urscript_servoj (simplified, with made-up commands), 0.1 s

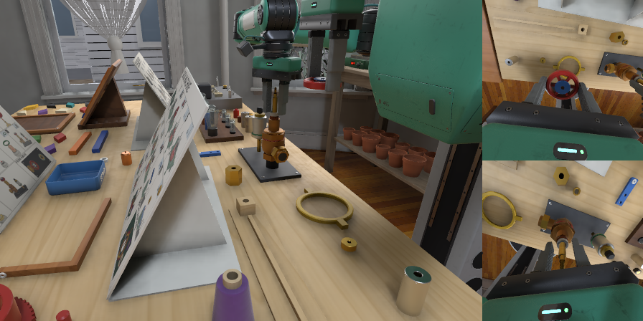R joints 91 41 -85 131 -84 94 -123, 381 -129 167, -1 0 -100, 55 -83 0, 35. L joints 114 39 -92 126 114 -90 87, 382 118 271, -1 0 -100, 0 -100 0, 59. Torso joints 531. Base. Camera 607 578 344, -18 -90 -40, -98 20 0
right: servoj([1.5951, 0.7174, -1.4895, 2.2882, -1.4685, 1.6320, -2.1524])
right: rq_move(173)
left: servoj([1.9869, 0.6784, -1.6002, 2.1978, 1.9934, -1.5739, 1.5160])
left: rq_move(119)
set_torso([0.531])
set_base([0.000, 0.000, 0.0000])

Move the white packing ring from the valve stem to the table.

right: servoj([1.5926, 0.7177, -1.4930, 2.2899, -1.4747, 1.6300, -2.1515])
right: rq_move(254)
left: rq_move(142)
set_base([0.000, 0.000, 0.0004])
